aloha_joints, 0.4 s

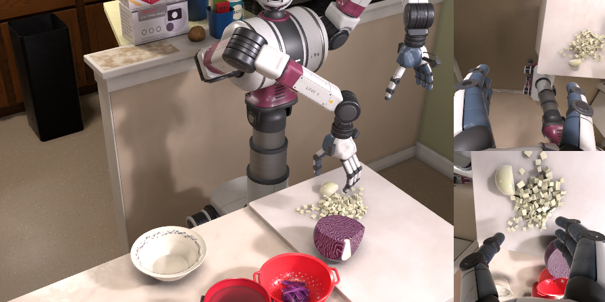R joints 124 15 45 96 -57 -62 37, 512 -111 144, -1 -8 -100, 93 35 -4, 87, tips 0 -53 145, 23 51 146, 0 52 147, -23 53 147. L joints 159 20 26 104 -29 -67 121, 460 202 324, 0 0 -100, 0 -100 0, 126, tips 0 76 145, 23 -74 147, 0 -74 147, -23 -74 147. Torso joints 297. Camera 1638 -1159 1210, -72 44 -54, 53 85 -1
[2.781, 0.350, 0.447, 1.814, -0.502, -1.169, 2.115, 1.00, 0.000, 0.076, 0.145, 0.023, -0.074, 0.147, 0.000, -0.074, 0.147, -0.023, -0.074, 0.147, 2.171, 0.264, 0.783, 1.674, -0.989, -1.076, 0.643, 0.69, 0.000, -0.053, 0.145, 0.023, 0.051, 0.146, 0.000, 0.052, 0.147, -0.023, 0.053, 0.147, 0.297]

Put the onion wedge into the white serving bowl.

[2.783, 0.350, 0.447, 1.813, -0.502, -1.170, 2.115, 1.00, 0.000, 0.076, 0.145, 0.023, -0.074, 0.147, 0.000, -0.074, 0.147, -0.023, -0.074, 0.147, 2.192, 0.204, 0.779, 1.860, -1.027, -0.909, 0.840, 0.55, 0.000, -0.042, 0.145, 0.023, 0.042, 0.146, 0.000, 0.044, 0.146, -0.023, 0.041, 0.147, 0.296]
